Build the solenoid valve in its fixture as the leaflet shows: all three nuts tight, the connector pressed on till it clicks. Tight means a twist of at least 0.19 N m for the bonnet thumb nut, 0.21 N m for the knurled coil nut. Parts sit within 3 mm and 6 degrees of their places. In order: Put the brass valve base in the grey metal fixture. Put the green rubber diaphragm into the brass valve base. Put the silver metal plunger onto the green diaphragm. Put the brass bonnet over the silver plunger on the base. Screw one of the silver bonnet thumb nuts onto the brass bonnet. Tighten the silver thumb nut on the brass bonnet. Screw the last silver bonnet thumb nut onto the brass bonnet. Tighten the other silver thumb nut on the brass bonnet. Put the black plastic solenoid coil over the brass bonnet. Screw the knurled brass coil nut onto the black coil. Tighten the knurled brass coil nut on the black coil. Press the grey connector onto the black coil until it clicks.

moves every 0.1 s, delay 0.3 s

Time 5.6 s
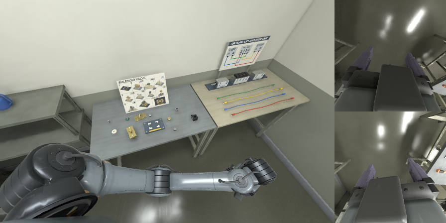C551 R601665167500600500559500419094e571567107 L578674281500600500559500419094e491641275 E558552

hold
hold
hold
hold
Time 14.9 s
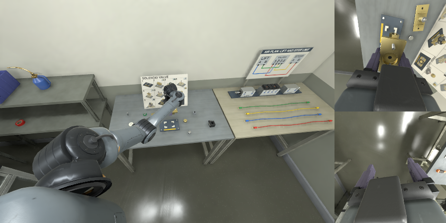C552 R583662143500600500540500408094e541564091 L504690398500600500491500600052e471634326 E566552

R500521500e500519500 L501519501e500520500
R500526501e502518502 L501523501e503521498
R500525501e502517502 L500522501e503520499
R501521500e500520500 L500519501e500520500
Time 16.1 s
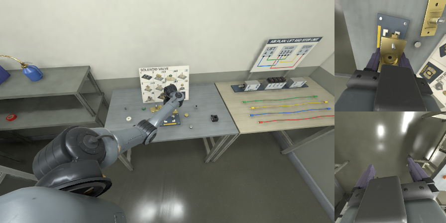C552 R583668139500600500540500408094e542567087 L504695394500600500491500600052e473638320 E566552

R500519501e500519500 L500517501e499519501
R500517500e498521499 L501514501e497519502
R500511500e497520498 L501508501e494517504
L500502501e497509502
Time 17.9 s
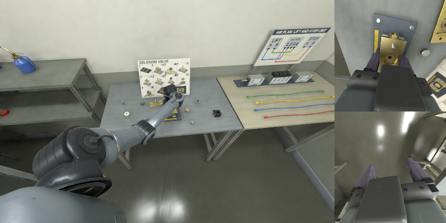C551 R582662141500600500540500408094e540564089 L505690396500600500492500600052e471635324 E566552

L500504500
L500506499
L500498500500500500500
L500497500500500501500
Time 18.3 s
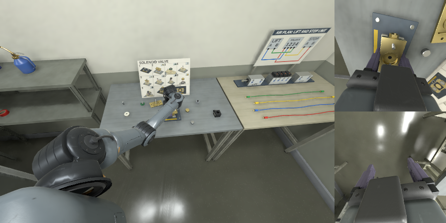C551 R582662141500600500540500408094e540564089 L505691396501600500492500600052e471636323 E566552

hold
hold
hold
hold
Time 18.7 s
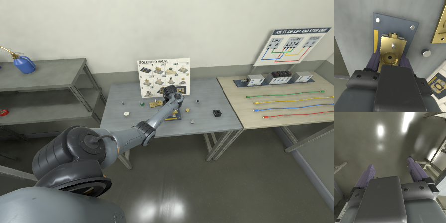C551 R582662141500600500540500408094e540564089 L505691396500600500492500600052e471636323 E566552

L500498501
L500500500
L500503500
L500504500
L500506500
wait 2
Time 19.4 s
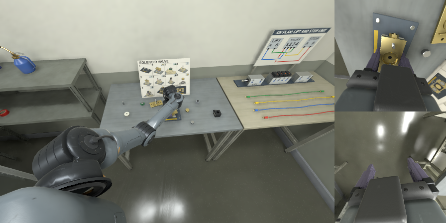C551 R582662141500600500540500408094e540564089 L505692396501600500492500600052e472636322 E566552

L500503499500500501500
L500498499
L501493499
L501492500
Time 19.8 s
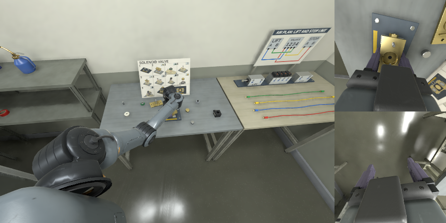C551 R582662141500600500540500408094e540564089 L505692396501600500491500600052e472636322 E566552

hold
hold
hold
hold
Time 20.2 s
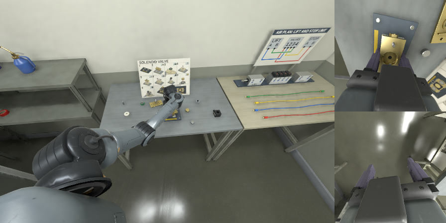C551 R582662141500600500540500408094e540564089 L505691396500600501491499600052e471636323 E566552

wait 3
L500500500
L500502500
L500503500
L500503500
L500504500
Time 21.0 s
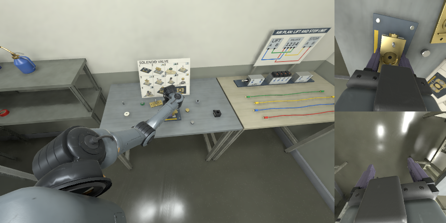C551 R582662141500600500540500408094e540564089 L505691396500600501491499600052e471636323 E566552

L500504500
L500498500
hold
hold
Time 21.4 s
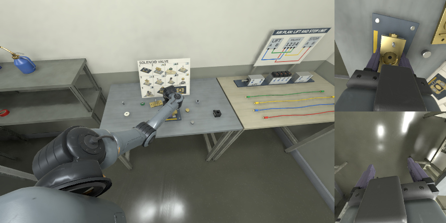C551 R582662141500600500540500408094e540564089 L505692396500600500491500600052e472636322 E566552

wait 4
L500500500
L500502500
L500503500
L500504500
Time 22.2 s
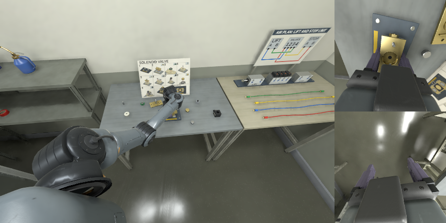C551 R582662141500600500540500408094e540564089 L505692396500600500491500600052e472636322 E566552

hold
hold
L500498500500500500500
hold
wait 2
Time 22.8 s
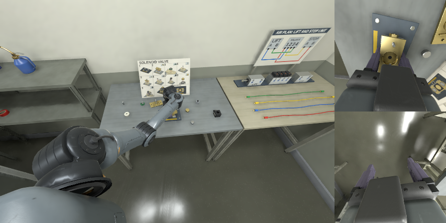C551 R582662141500600500540500408094e540564089 L505692396500600500491500600052e472636322 E566552

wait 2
L501495500
L501493500
hold
L500497500
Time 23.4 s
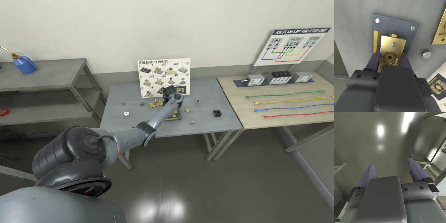C551 R582662141500600500540500408094e540564089 L505692396500600500491500600052e472636322 E566552

hold
hold
hold
hold
hold
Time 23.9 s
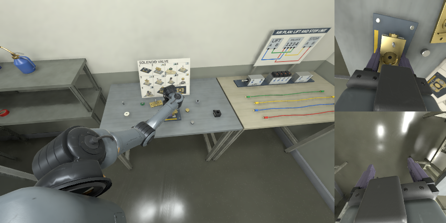C551 R582662141500600500540500408094e540564089 L505691396500600501491499600052e471637322 E566552

L499499500
L499500500499500501500
L499502500
L499503500499499500500
L500503500
L500504500
L500504500
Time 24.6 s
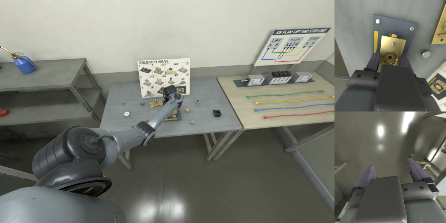C551 R582662141500600500540500408094e540564089 L504692396499600500491500600052e471636323 E566552

L500498500
hold
hold
hold
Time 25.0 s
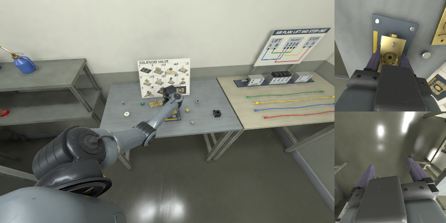C551 R583662141500600500540500408094e540564089 L504692396500600500491500600052e472636322 E566552

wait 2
L501499500
L501500500
L500502500
L500504500
hold
L500498500500500500500
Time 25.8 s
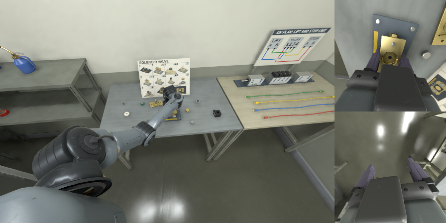C551 R582662141500600500540500408094e540564089 L504692396500600500491500600052e472636322 E566552

hold
hold
hold
hold
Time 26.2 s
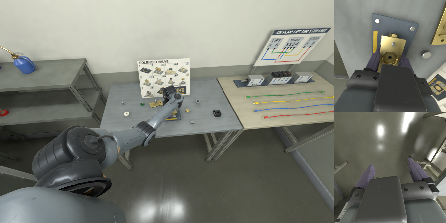C551 R583662141500600500540500408094e540564089 L504692396500600500491500600052e472636322 E566552

hold
L500495500
L500493500
L500494500
L500497500499500500500
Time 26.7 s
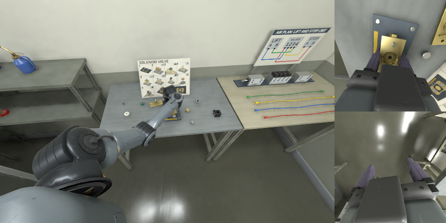C551 R582662141500600500540500408094e540564089 L504692396500600500491500600052e472636322 E566552

hold
L501498500
L501498500500500501500
L501497500500500504500
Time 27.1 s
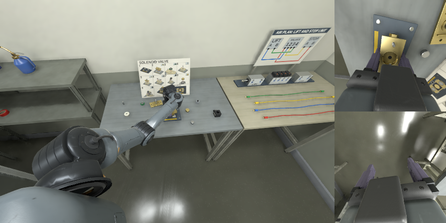C551 R582662141500600500540500408094e540564089 L504691396500600500491500600052e470636323 E566552

L500497500499500507500
L499497500499500508500
L498497501499500508500
L499497501500500505500
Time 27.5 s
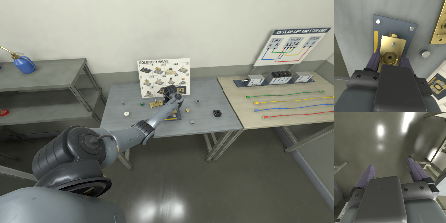C551 R582662141500600500540500408094e540564089 L504691396497600500491500600052e470636324 E566552

hold
hold
hold
hold
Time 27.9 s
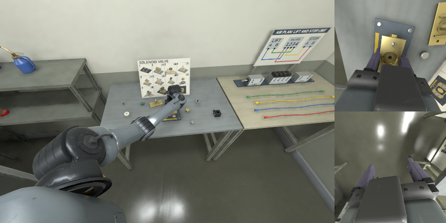C551 R583662141500600500540500408094e540564089 L504690396486599499491500600052e470633327 E566552

hold
L500499502
L500500502
L501501501
L501502501
L500503501
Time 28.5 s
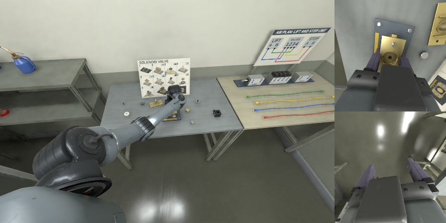C551 R582662141500600500540500408094e540564089 L504690396486599499491500600052e471633327 E566552

L500503501
L500503500
L500502501
hold
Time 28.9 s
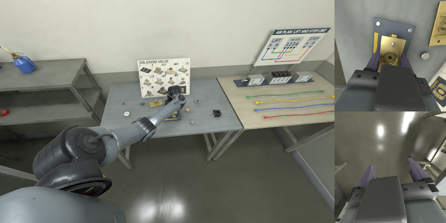C551 R582662141500600500540500408094e540564089 L504692396486599499491500600052e472633326 E566552

L500500500
L500500500
hold
L500502500500500500510
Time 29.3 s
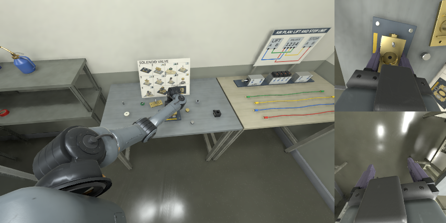C551 R582662141500600500540500408094e540564089 L504693396486599499491500600052e473633326 E566552

L500501500500500500509
L500500500
hold
hold
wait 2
